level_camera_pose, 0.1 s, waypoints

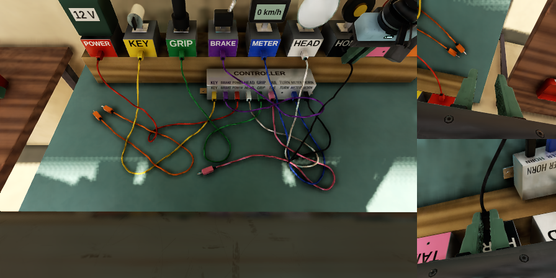R 371 339 438, 0 95 31, -100 0 0, 11. L -401 262 250, 1 95 31, -100 1 1, 27. Base. Head 0 60. Camera 462, 0 87 50, 100 0 0
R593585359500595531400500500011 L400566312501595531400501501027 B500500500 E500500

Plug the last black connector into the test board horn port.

R593585362500595531400500500000 L400566313 E504499
